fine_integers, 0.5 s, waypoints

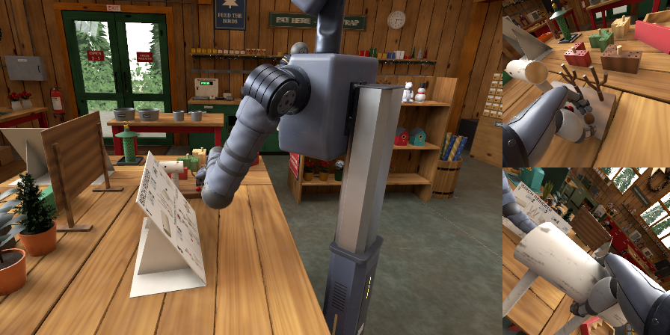R 401 -186 441, 13 10 -99, 53 84 15, 69, tips 18 4 125, 19 93 126, 4 82 126, -13 85 122, -28 95 107. L 551 0 45, 4 -31 -95, -99 -11 0, 25, tips 15 -26 125, 24 -66 126, 7 -68 125, -10 -40 66, -22 -39 59. Base. Camera -374 806 562, 62 -72 -33, -75 -66 2
40062,-18645,44092,8494,29209,1986,6873,1808,385,12511,1865,9337,12597,448,8181,12552,-1315,8518,12174,-2821,9528,10690,55125,25,4539,21695,-19470,3438,2527,1530,-2646,12458,2385,-6579,12573,658,-6766,12503,-993,-4017,6595,-2152,-3899,5947,0,0,0

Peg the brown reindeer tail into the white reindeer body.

39952,-18613,44345,8516,29254,2011,5499,1736,4399,12160,1889,7296,12799,576,6979,12249,-1239,8334,12174,-2782,9773,10559,55076,51,4590,21695,-19474,3451,356,1471,-3216,12386,2369,-5884,12474,658,-5922,12510,-1015,-4023,6640,-2117,-3893,5985,-3,0,2
